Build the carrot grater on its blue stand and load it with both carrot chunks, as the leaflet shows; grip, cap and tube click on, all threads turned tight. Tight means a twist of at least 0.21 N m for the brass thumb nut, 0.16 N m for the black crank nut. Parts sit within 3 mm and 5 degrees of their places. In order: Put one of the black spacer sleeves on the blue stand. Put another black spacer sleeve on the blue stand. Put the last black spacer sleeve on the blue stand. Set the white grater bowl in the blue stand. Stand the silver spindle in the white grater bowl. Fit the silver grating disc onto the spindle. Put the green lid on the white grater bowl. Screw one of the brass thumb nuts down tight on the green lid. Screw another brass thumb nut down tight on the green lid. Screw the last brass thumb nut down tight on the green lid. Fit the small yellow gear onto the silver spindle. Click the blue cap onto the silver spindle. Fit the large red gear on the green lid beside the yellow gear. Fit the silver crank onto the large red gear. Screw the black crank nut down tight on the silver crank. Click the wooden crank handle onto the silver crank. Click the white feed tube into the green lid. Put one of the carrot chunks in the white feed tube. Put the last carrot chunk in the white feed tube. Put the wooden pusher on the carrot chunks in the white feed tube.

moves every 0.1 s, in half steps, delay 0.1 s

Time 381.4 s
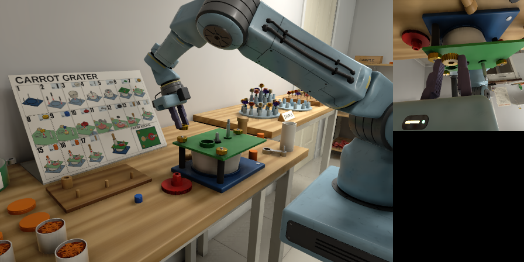C516 R499549444538591483540501592024e520480384

R561464517501402498500
R555492504499400497500
R546512485501402498500
R536522471501400498500
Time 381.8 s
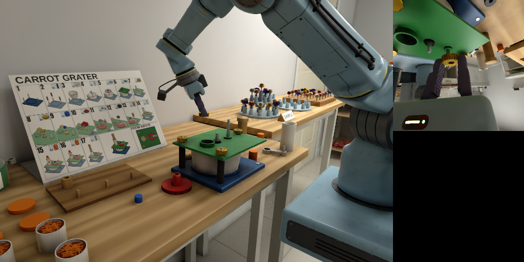C516 R512546445540591513467501594024e532466374

R527524456500404500500
R519522447500410500500
R511514447500430500500
R505508457500448500500
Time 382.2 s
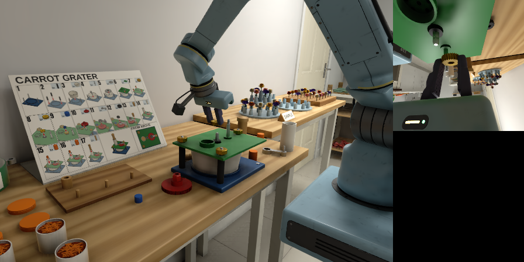C516 R516550435523591535416500555024e546456364

R500504478500474500500
hold
R500500500
hold
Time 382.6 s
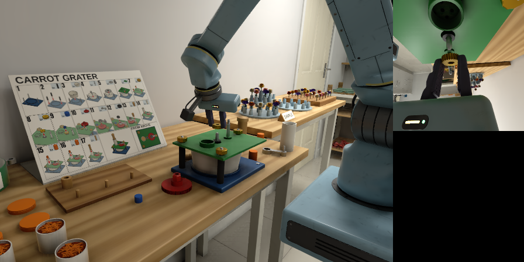C516 R516550432519591537411500545024e549454363

R501500498500500500500
R499506497501498498500
R499512497501496498500
R499516497501494498500
R501514498
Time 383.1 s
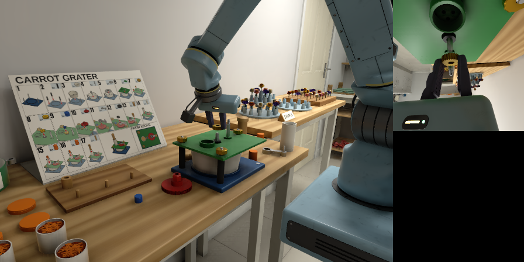C516 R516552432519591538410501543024e548455362

R500514500
R500512500
R500508500
hold
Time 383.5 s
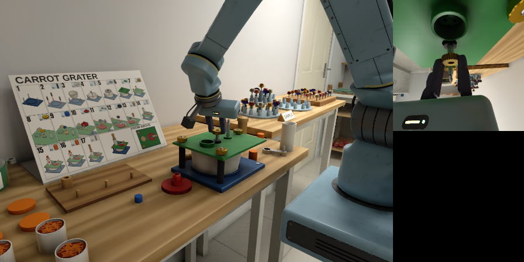C516 R516554431519590538409501542024e547456362

hold
hold
R498516499500498500500
R497530501500498500512
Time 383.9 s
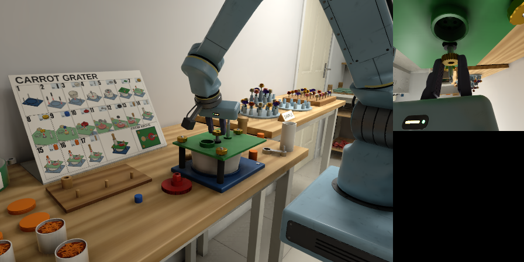C516 R516556431518590538409501541024e546456362

R499524502
hold
R500500500
hold
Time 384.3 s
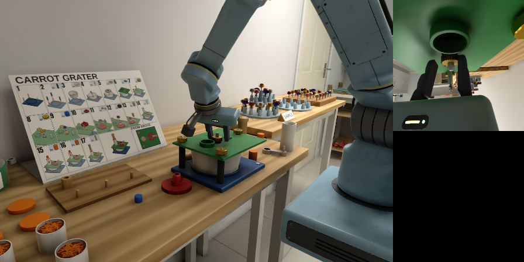C516 R516559432518590538409501541036e544458363

hold
R500500500
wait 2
R494478491
R485460483497500501500
R471462468494500501500
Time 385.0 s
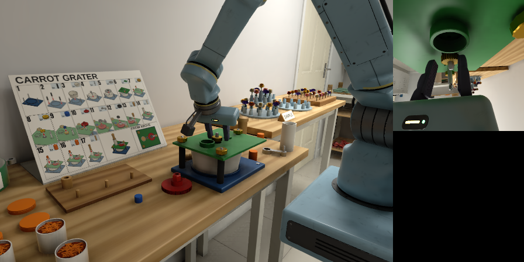C516 R515556430518591538409501541036e547456362

R458478459491498503496
R442496446487498505500
R430512439483498508500
R417528430479498510500
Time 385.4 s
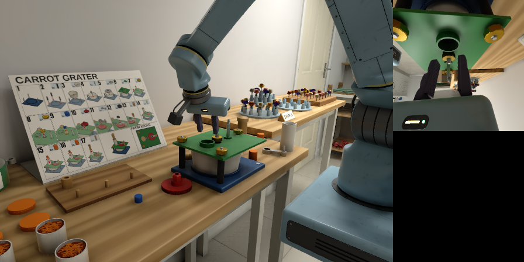C516 R504552421515594531409501540033e547456362

R410540422478496512500
R408548419476496510500
R411554421477496509500
R415556426477496509500
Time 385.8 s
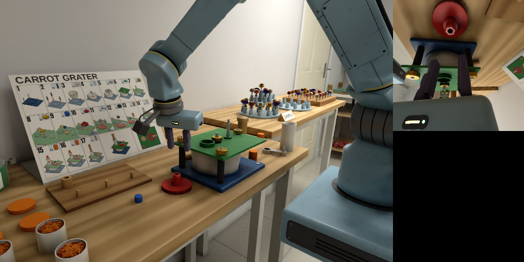C516 R485561404508599515408501538033e538464363

R422556430479496510500
R436546445482498509500
R455532463487498505500
R476518482
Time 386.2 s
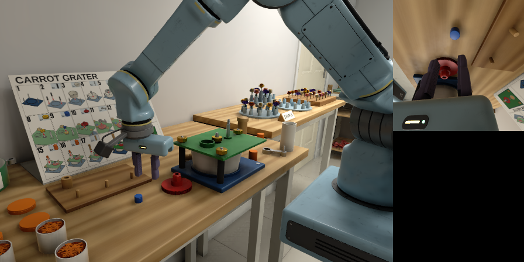C516 R470571391502600501407501536033e529472364

hold
R501500498
hold
R500504500
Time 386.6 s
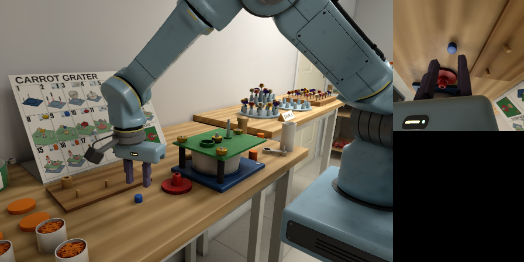C516 R468573389501600500407501536033e529473364

R503524502499502502500
R505548503501502503500
R504550501
R504538498
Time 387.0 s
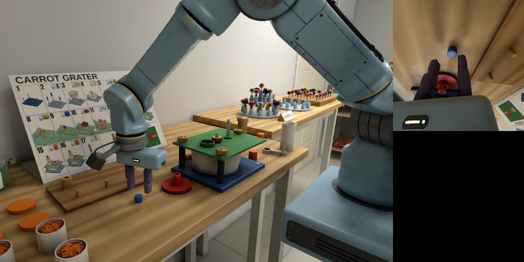C516 R468580389500600500407500536033e526476364

R503520499
R502508501
hold
R500498500500500500477
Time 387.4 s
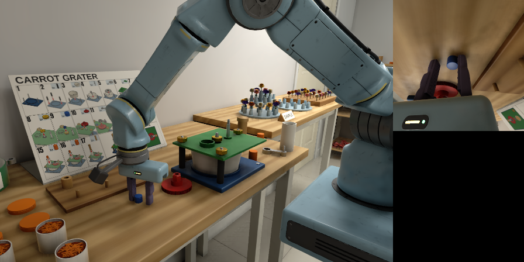C516 R469584389500600500407500537033e525478364

hold
hold
hold
hold
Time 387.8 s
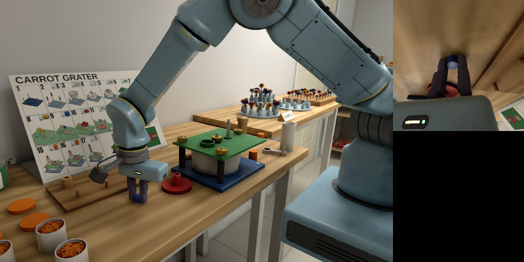C516 R469584389500600500407500537017e525478364

hold
hold
hold
R510478507
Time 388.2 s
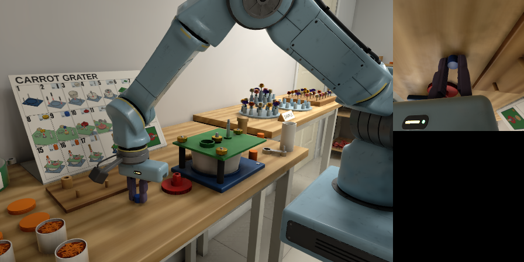C516 R469583389500600500407500537016e525478364

R522456517
R540438537e537448513
R556432552
R568428560500502500500
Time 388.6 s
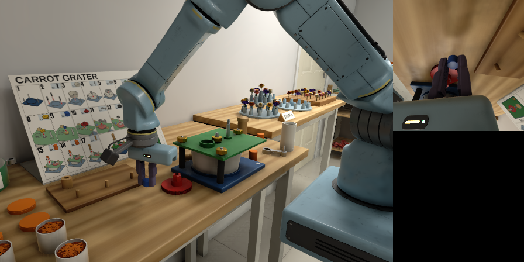C516 R477571396499600500407500536016e533467367

R572432565
R573438566
R578440570
R582446572
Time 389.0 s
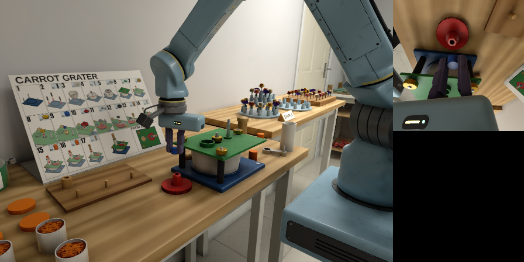C516 R493557410499600500407499537016e546453376

R582456575498502499500
R581472574
R578484570
R559500552
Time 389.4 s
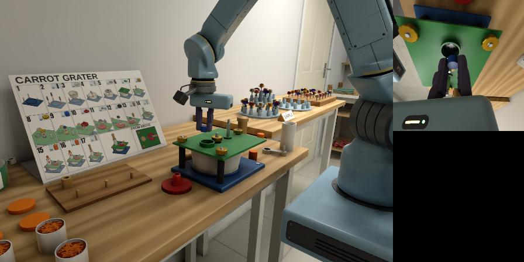C516 R511550426499600499407499538016e558444386

R540508537
R521508519
hold
hold
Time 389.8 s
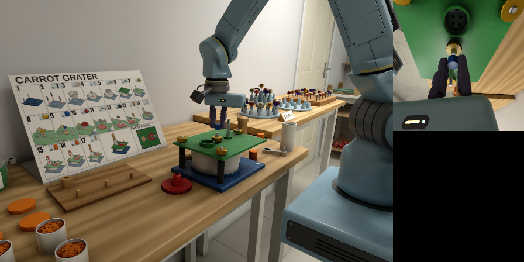C516 R517551431499600499407500538016e559444389

hold
R498508499501500498500
R498516499
R497518501503500499500
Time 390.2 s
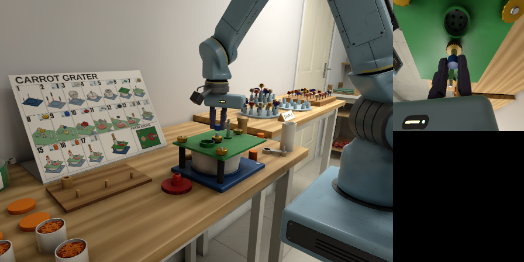C516 R516553431500600500407500538016e557444388

R500516500
hold
R500504500
hold
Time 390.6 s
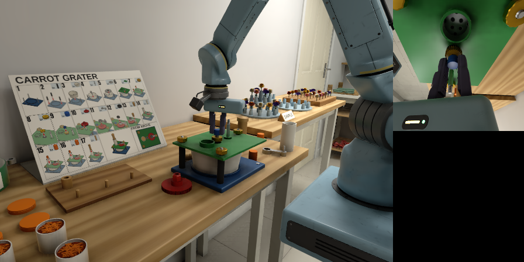C516 R516555431500600501407500538016e556445388

hold
R500508500498500499500
R500518500
R500522500
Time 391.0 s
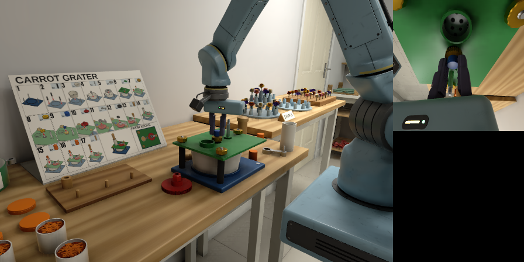C516 R516557431501600500407500538016e554446389

R500522500499500502500
R500522500
hold
hold
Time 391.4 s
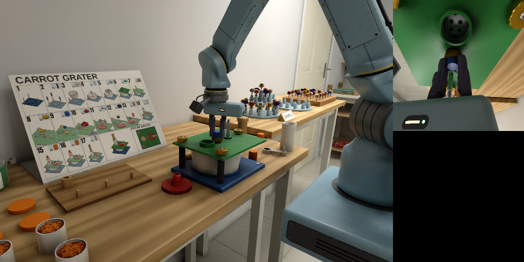C516 R516557431500600499407500538016e554446390

R498500499
R498486499
R500482500
hold
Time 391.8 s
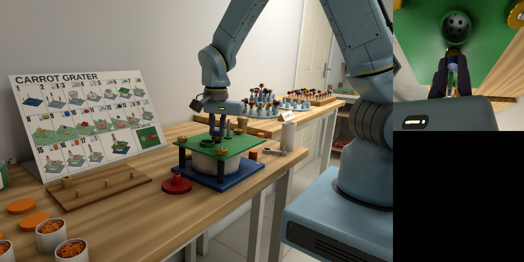C516 R516556431500600499407500538016e555446389

hold
R500502500
R500508500500500500512
R500508500
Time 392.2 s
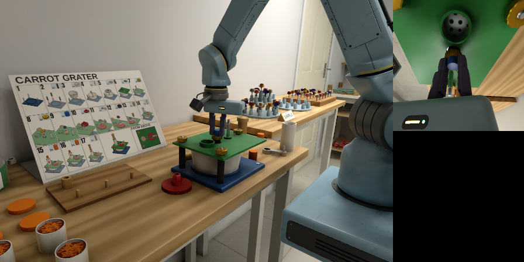C516 R516557431500600499407500538019e555446389

R500504500
hold
hold
hold
R497480501
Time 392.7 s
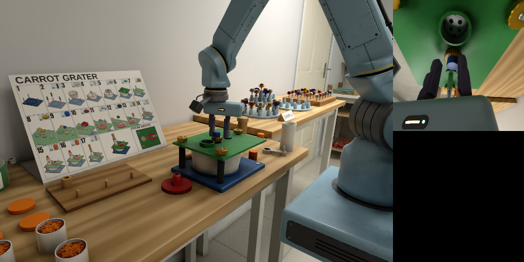C516 R516557431500600499407500538029e554446390

R493462500501502498500
R483464489503510499500
R468478476504520498506
R454494464508530496500e474520446
